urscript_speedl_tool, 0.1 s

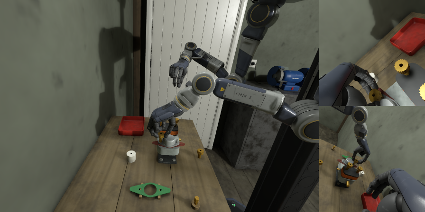R 110 207 781, -15 95 -27, -45 -31 -84, 29, tips 15 25 124, 24 69 125, 6 68 125, -10 41 66, -21 39 60. L 27 317 482, 0 100 1, 99 0 -11, 17, tips 14 -31 123, 24 -63 125, 7 -62 124, -10 -41 57, -22 -41 52. Base. Camera 430, 2 39 92, 100 -6 0

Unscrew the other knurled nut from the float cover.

speedl(in_tool([0.000, 0.000, 0.000, 0.00, 0.00, 0.00]), a=5) # right
rq_move(178) # right
set_thumb([0.000, 0.000, 0.000]) # right
set_index([0.000, 0.000, 0.000]) # right
set_middle([0.000, 0.000, 0.000]) # right
set_ring([0.000, 0.000, 0.000]) # right
set_little([0.000, 0.000, 0.000]) # right
speedl(in_tool([0.000, 0.000, 0.000, 0.04, -0.06, -1.94]), a=5) # left
rq_move(249) # left
set_thumb([0.000, 0.000, 0.000]) # left
set_index([0.000, 0.000, 0.000]) # left
set_middle([0.000, 0.000, 0.000]) # left
set_ring([0.000, 0.000, 0.000]) # left
set_little([0.000, 0.000, 0.000]) # left
set_base([0.000, 0.000, 0.00])
